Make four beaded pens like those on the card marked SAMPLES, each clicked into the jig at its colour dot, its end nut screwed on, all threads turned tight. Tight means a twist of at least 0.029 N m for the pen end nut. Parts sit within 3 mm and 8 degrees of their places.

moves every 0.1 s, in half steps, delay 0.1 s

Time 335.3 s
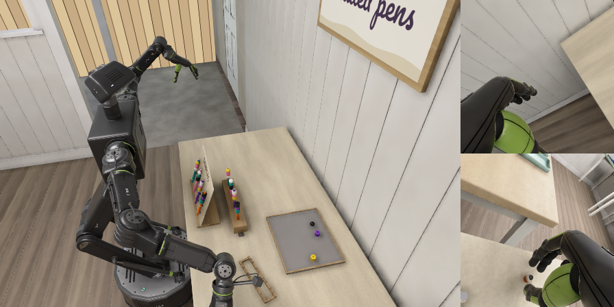C538 R493751347501600500484501401025t515527624i524567625m506567625r490540566l478539560e426675389 L436671635500600501404500471096t515512623i521394624m504394625r487393622l472396602e357671647

R500506502
hold
hold
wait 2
Rt500504500i500495500m500495500
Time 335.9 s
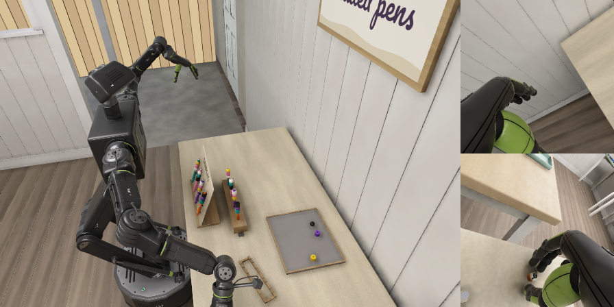C538 R493754347501600500484500401025t515527624i524567625m506567625r490540566l478539560e427676389 L436671635500600501404500471096t515512623i521394624m504394625r487393622l472396602e357671647

hold
Ri500495500m500495500
Rt500503500i500495500m500495500
Rt500503500i500495500m500495500
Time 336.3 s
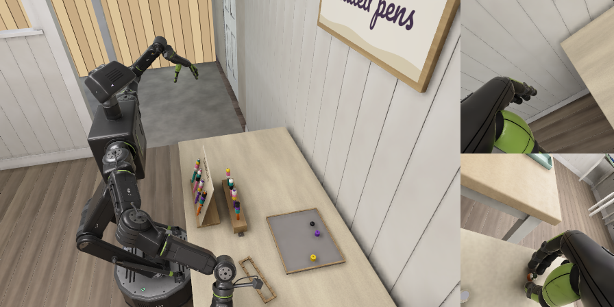C538 R493754347501600500484500401016t515531624i524562625m506562625r490540566l478539560e427676389 L436671635500600501404500471096t515512623i521394624m504394625r487393622l472396602e357671647

Rt500503500i500495500m500495500
Rt500503500i500495500m500495500
Rt500503500i500495500m500495500
Rt500504500i500494500m500495500
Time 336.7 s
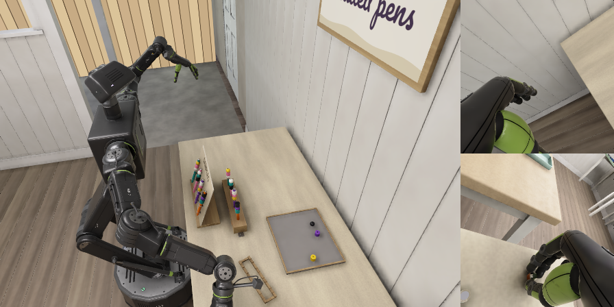C538 R493754347501600500484500401007t515534624i524556626m506556626r490540566l478539560e427676389 L436671635500600501404500471096t515512623i521394624m504394625r487393622l472396602e357671647

Rt500502499i499499499m500499499
Rt501506498i499498498m500498498r500500498l501501498
Rt501509497i498497498m499497497r500500497
R498492500l501500497
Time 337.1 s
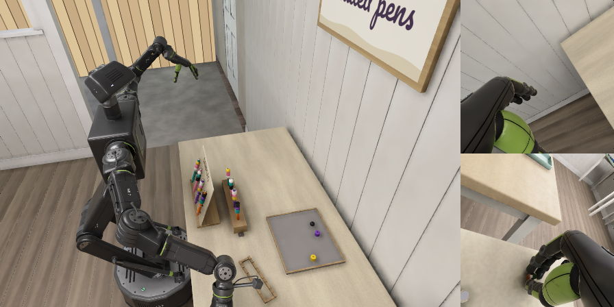C538 R493753347501600500484500401005t515534624i524555625m507554625r490540565l479539559e427676389 L436671635500600501404500471096t515512623i521394624m504394625r487393622l472396602e357671647

R498482500r500500497l501500497
R501468506502498500500i499495498m500497499r500500497
R502456516r500500497l500500498
R502450532500492500500t500507498r500500497l500500498
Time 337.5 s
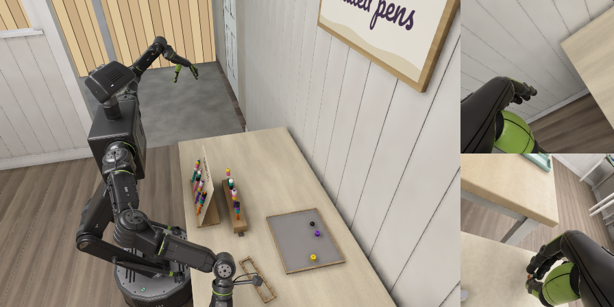C538 R493749347501600501485501401004t515535624i524555625m506554625r490540562l479539556e425675388 L436671635500600501404500471096t515512623i521394624m504394625r487393622l472396602e357671647

R504452556498480500500
R506460568500470500500r500501497l500501498
R505468566500464500500
R505474562500462502500
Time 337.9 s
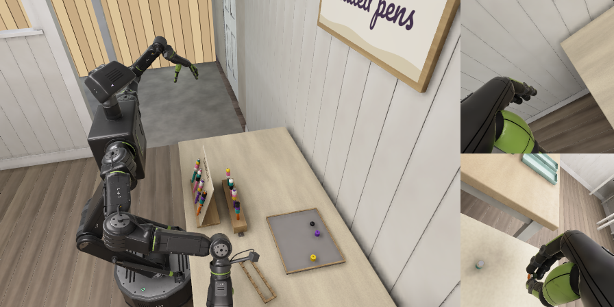C538 R494740359501600501502501400004t515535624i524555625m506554625r490540559l479540553e418675386 L436671635500600501404500471096t515512623i521394624m504394625r487393622l472396602e357671647

R507476562500462502500r499501498l500501498
R507478562502462500500
R505478560502462500500
R505478562500462500500r500502499l500501499
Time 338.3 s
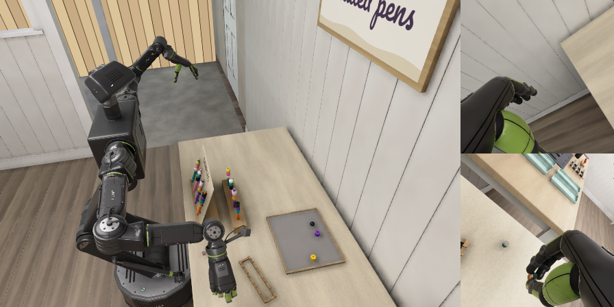C538 R495735372501600501530500405004t515535624i524555625m506554625r490541557l478541551e412676384 L436671635500600501404500471096t515512623i521394624m504394625r487393622l472396602e357671647

R505478562500462500500
R505478562502462500500
R507478562502462500500
R507480562500460500500
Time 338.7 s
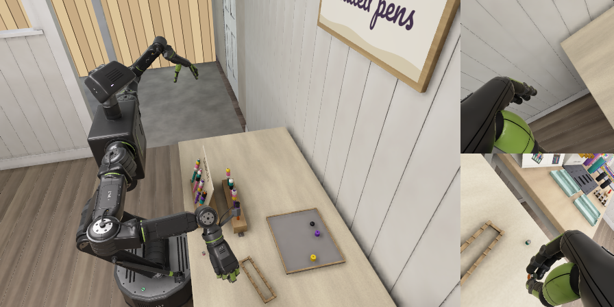C538 R496730385501600500556500417004t515535624i524555625m506554625r490543556l478542551e408677383 L436671635500600500404500471096t515512623i521394624m504394625r487393622l472396602e357671647

R505480562500462500500
R505480562502462500500
R507480562502462500500
R507482562500462500500
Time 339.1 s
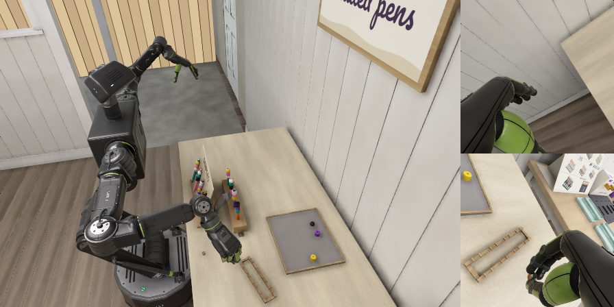C538 R497726399501600500577500437004t515535624i524555625m506554625r490543556l478542551e407677383 L436671635500600500404500471096t515512623i521394624m504394625r487393622l472396602e357671647

R505480562500462500500
R505480562500462500500
R507480562500462500500
R507482562502462500500
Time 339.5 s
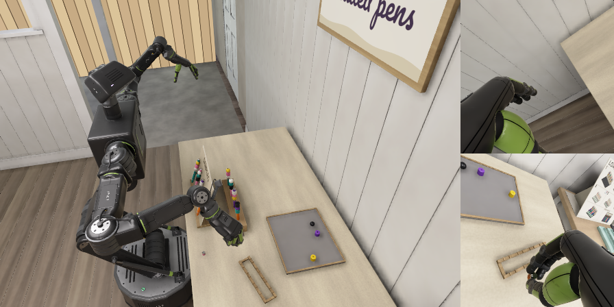C538 R498722412501600500592499461004t515535624i524555625m506554625r490543556l478542551e408676383 L436671635500600500404500471096t515512623i521394624m504394625r487393622l472396602e357671647

R505482562502462502500
R505480562500462500500
R507480562500462500500
R507482562500462500500
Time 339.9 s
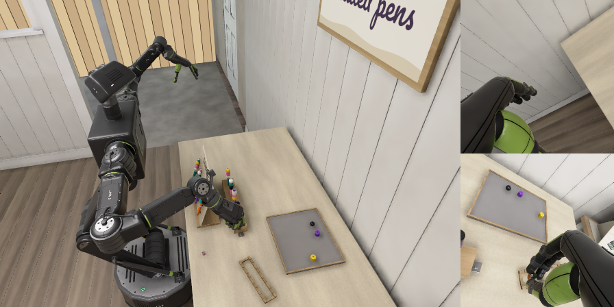C538 R499718426501600500599499489004t515535624i524555625m506554625r490543556l478542551e411675384 L436671635500600500404500471096t515512623i521394624m504394625r487393622l472396602e357671647

R505482562502462500500
R505482564502462500500
R505482564500462500500
R507482566500466500500
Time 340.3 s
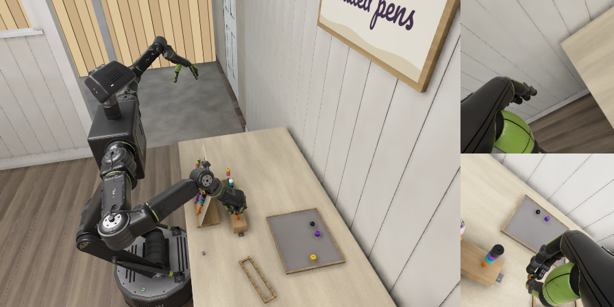C538 R500714439501600500598499518004t515535624i524555625m506554625r490543556l478542551e417674385 L436671635500600500404500471096t515512623i521394624m504394625r487393622l472396602e357671647

R508484570500472500500e540480516
R505488560500480500500e536478516
R503492542
R500498522502498500500
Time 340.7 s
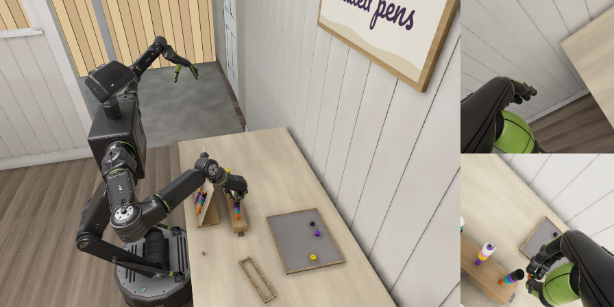C538 R502712453501600499593500536004t515535624i524555625m506554625r490543556l478542551e426670389 L436672635500600500404500471096t515512623i521394624m504394625r487393622l472396602e357671647

hold
hold
hold
hold
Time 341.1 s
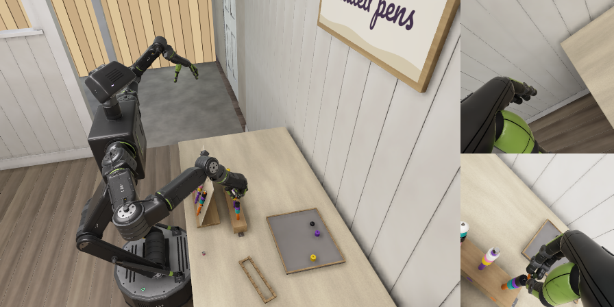C538 R502712455501600500593499536004t515535624i524555625m506554625r490543556l478542551e427669389 L436671635500600500404500471096t515512623i521394624m504394625r487393622l472396602e357671647

hold
hold
R500500498
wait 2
R498498498
hold
R500500500
R502512500
R504524498
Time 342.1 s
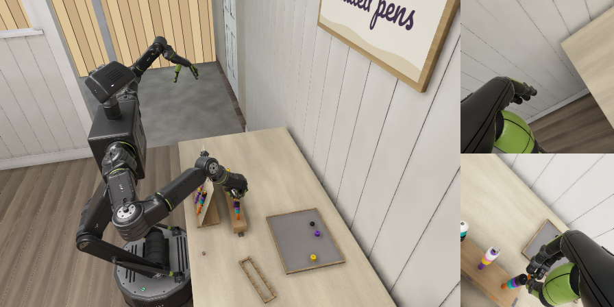C538 R502712455501600500593499536004t515535624i524555625m506554625r490543556l478542551e427669389 L436671635500600500404500471096t515512623i521394624m504394625r487393622l472396602e357671647

R504522498
R502516500
R500514500
R498510498
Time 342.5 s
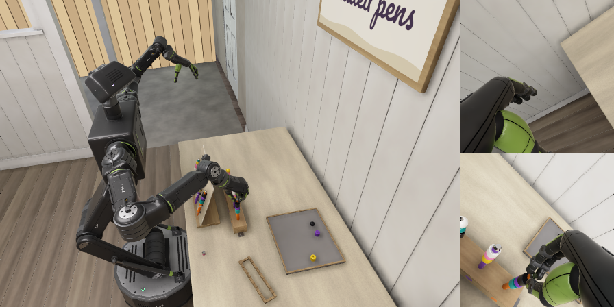C538 R503716455501600500593499536004t515535624i524555625m506554625r490543556l478542551e427670389 L436671635500600500404500471096t515512623i521394624m504394625r487393622l472396602e357671647

R498504498
hold
R500500500
hold
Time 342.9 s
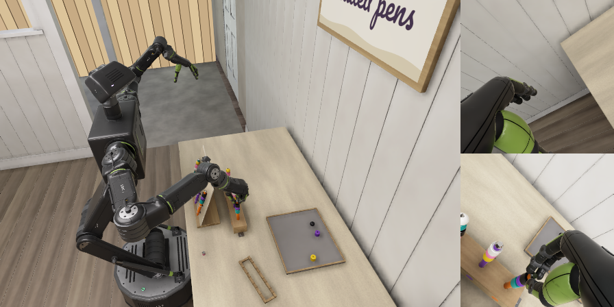C538 R503718455501600500593499536004t515535624i524555625m506554625r490543556l478542551e427670389 L436671635500600500404500471096t515512623i521394624m504394625r487393622l472396602e357671647

R500498500500504500500
R498500498500528500500
R498500498500558500500
R500500500500582500500
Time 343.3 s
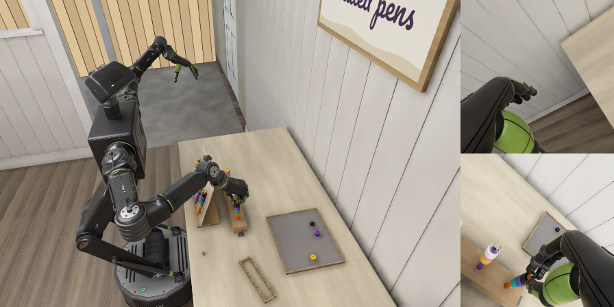C538 R502718454501600500598499522004t514535624i524555625m506554625r490543556l478542551e428670390 L436671635500600500404500471096t515512623i521394624m504394625r487393622l472396602e357671647

R500500502498596500500e567474539
R500498500498606500500
R500498500498610500500
R500500500500610500500
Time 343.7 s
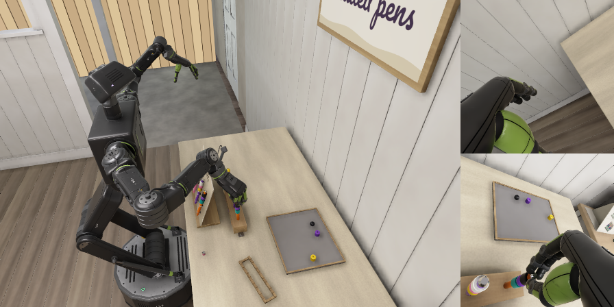C538 R502718454500600501587500451004t514535624i524554625m506554625r490543556l478542551e440666397 L436671635500600500404500471096t515512623i521394624m504394625r487393622l472396602e357671647

R500500500498608500500e575476576
R498500498498608502500e564454581
R498498498498610500500e550436583
R498498496498610500500e539450574
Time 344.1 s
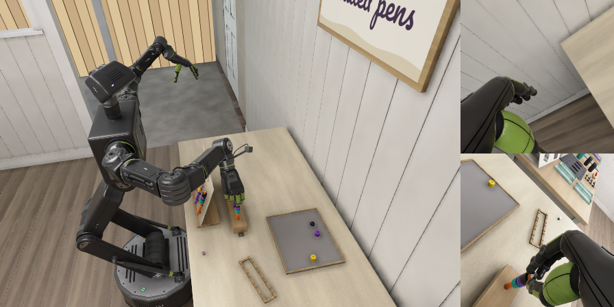C538 R503719455501600501525501403004t514535624i524554625m506554625r490543556l478542551e456660413 L436671635500600500404500471096t515512623i521394624m504394625r487393622l472396602e357671647

R498498496500610500500e529466563
R498498498500610500500t502508498i499496499m500498499
R498498498500610500500
R498498496500608500500
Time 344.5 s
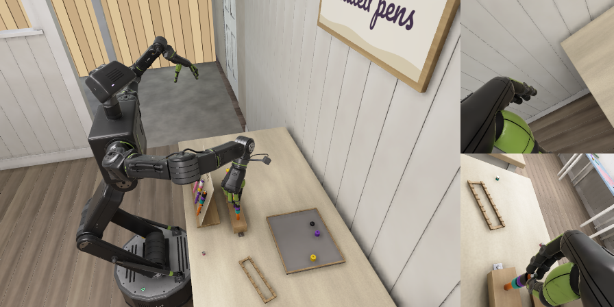C538 R503719455501600500445500416004t514536624i524555625m506554625r490543556l478542551e463653427 L436672636500600500404500471096t515512623i521394624m504394625r487393622l472396602e357671647

R498498496500608498500e506516503
R496498498500608498500
R496498498502608498500
R498498498502608500500
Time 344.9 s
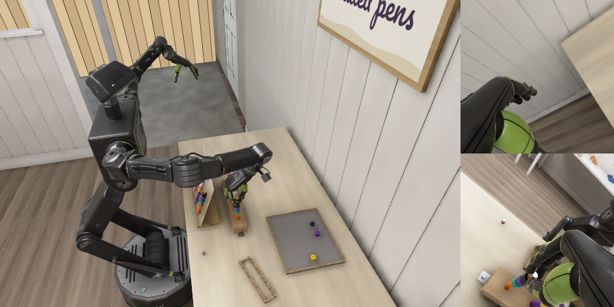C538 R502719455501600500402501482004t514536624i524555626m506555625r490543556l478542551e464657427 L436671635500600500404500471096t515512623i521394624m504394625r487393622l472396602e357671647

R498498496502610500500
R498498496500610498500
R498498498500608498500
R498498498502608498500
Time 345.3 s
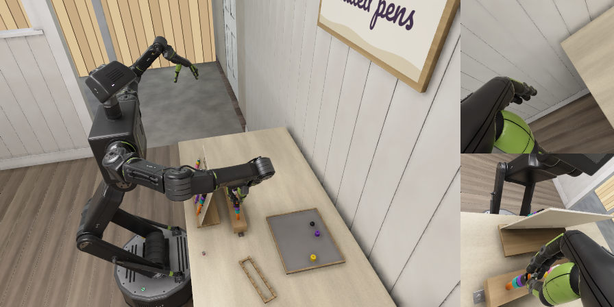C538 R502719455501600499420501560004t514536624i524555626m506555625r490543556l478542551e459660417 L436671635500600500404500471096t515512623i521394624m504394625r487393622l472396602e357671647

R498498498502610498500
R498498498502610498500e421502428
R498498500500608498500
R498498500500602498500e423518444
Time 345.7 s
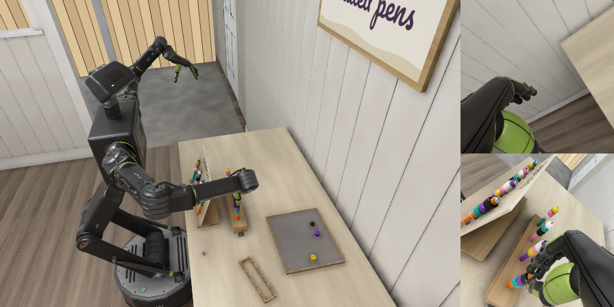C538 R503719454500600499489501599004t514536624i524555626m506555625r490543556l478542551e444661401 L436671635500600500404500471096t515512623i521394624m504394625r487393622l472396602e357671647

R498498500502594498500
R498498502502586496500
R498498502500578498500e459520476
R498496502500556498500
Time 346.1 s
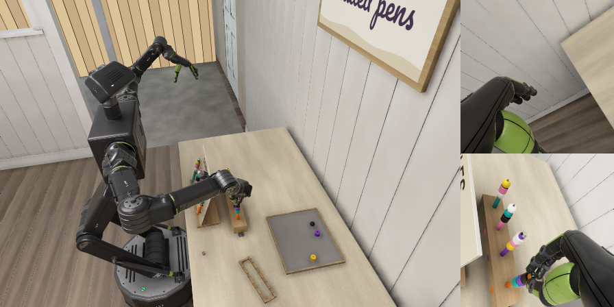C538 R503719454500600500554500584004t514536624i524555626m506555625r490543556l478542551e431664392 L436671635500600500404500471096t515512623i521394624m504394625r487393622l472396602e357671647

R498496502502528498500
Rt503507498i499495498m500497499
R500498500500500500500
hold
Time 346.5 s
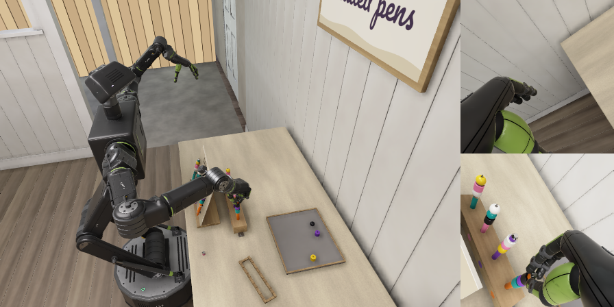C538 R503719455501600500569499572004t515536624i524555625m506555625r490543556l478542551e427667390 L436671635500600500404500471096t515512623i521394624m504394625r487393622l472396602e357671647

hold
R498494498t501504499i499497499m500499499
R498492496500494500500t499500500i499500500m500501500
R498492498500470500500t500498500i500502500m500502500
R498494500500444500500t500496500i500504500m500504500
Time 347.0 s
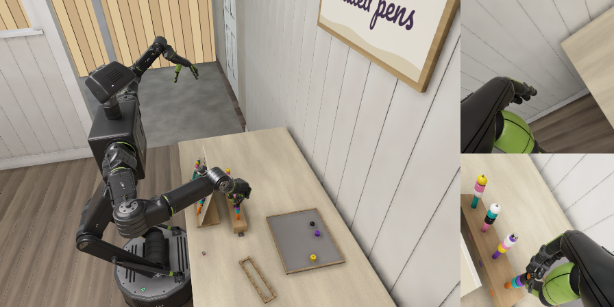C538 R503718454501600500568499574005t515535624i524556626m506555626r490543556l478542551e427666390 L436671635500600500404500471096t515512623i521394624m504394625r487393622l472396602e357671647

R500498500498422500500t500492500i500509500m500510500r500499502l500499501
R500500500498408500500t500493500i500509500m500510500r500497503l501497503
R500500500500400500500t500497500i500506500m500506500r500498506l500499504
R500498500502396502500i500501500r500499504l500499503
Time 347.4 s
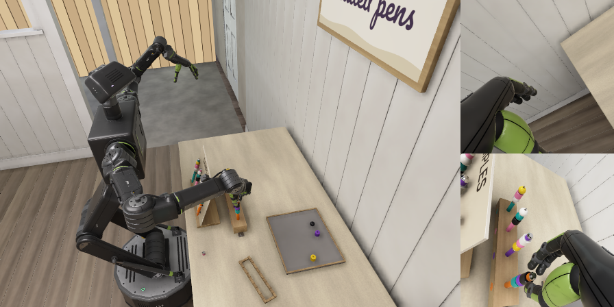C538 R502718454501600499521501598020t515528624i524563626m506564625r490542557l478541552e435665394 L436671635500600500404500471096t515512623i521394624m504394625r487393622l472396602e357671647

R500498500500392500500m500499500r500500503l501499506
R500500500500392500500r500500502
R500500500498392500500r500500502
R498498502498392500500r500500502e561488576
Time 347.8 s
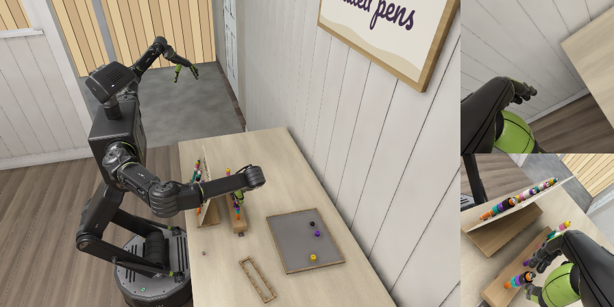C538 R503718455501600501445500584022t515528624i524565626m506565625r490540562l479539558e451664407 L436671635500600501404500471096t515512623i521394624m504394625r487393622l472396602e357671647

R498498500498392500500r500500502
R498498498498394500500r500500502
R498500498498394500500r500500502e528480555
R500500498498394498500e517464546
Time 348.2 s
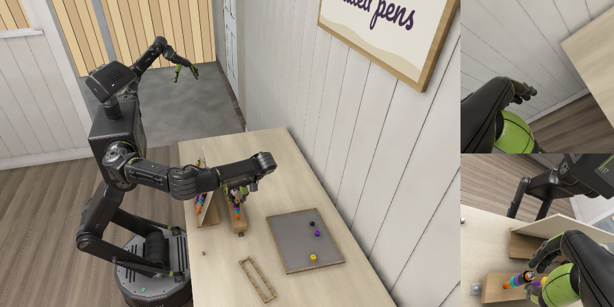C538 R503718455501600501402501519021t515528624i524565626m506565625r490540565l479539559e462662422 L436672635500600500404500471096t515512623i521394624m504394625r487393622l472396602e357671647

R500498498498394498500
R498498498498392500500
R498498498498394500500e493464507
R498498498500394500500e486456498
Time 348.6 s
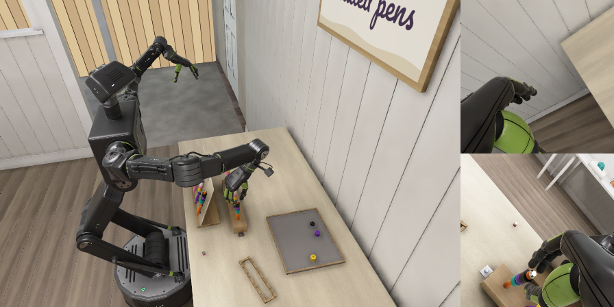C538 R503718455501600501418501443021t515528624i524565626m506565625r490540566l479539559e464656428 L436671636500600500404500471096t515512623i521394624m504394625r487393622l472396602e357671647

R498498498500394500500
R498498496500394500500
R498498496500394500500
R496500498500396500500
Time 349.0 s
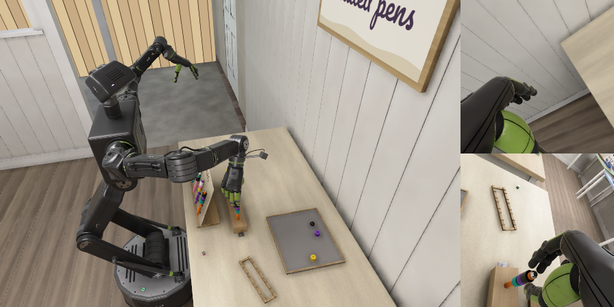C538 R503718455501600501494501400021t515528624i524565626m506565625r490540566l479539559e458649422 L436672636500600500404500471096t515512623i521394624m504394625r487393622l472396602e357671647

R496500498500396500500
R498498498500394500500
R498498496500394500500e434538415
R498498496502394500500
